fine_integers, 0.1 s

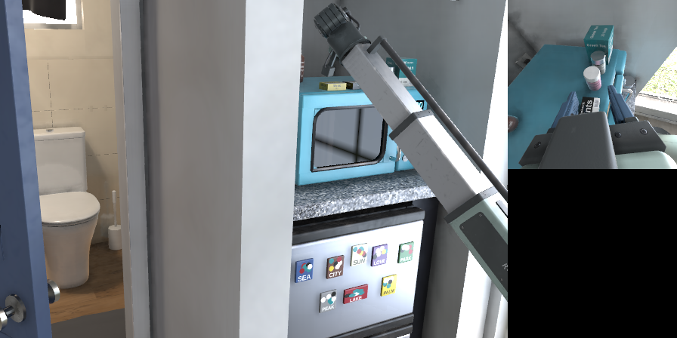R 750 22 1469, 34 -77 -55, -92 -40 0, 57. Camera -403 955 1592, 85 -45 -27, -46 -89 2
75044,2244,146925,19940,-13067,10784,5714

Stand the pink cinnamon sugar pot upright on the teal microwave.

75081,2018,146925,19945,-13053,10782,5714
